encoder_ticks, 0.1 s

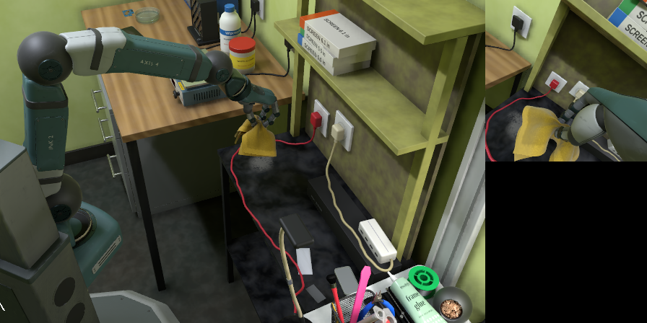R joints 40 5 109 28 11, 478 -320 889, 9 8 -99, 66 -75 0, 7, tips 15 36 125, 22 54 126, 4 61 124. Torso joints 389. Camera -496 -725 1672, 68 32 -66, 41 -91 -2
2500,2108,3290,2366,2175,7,15,36,125,22,54,126,4,61,124,389

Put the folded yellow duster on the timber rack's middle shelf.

2500,2114,3295,2356,2176,0,17,54,118,20,40,121,5,59,123,414
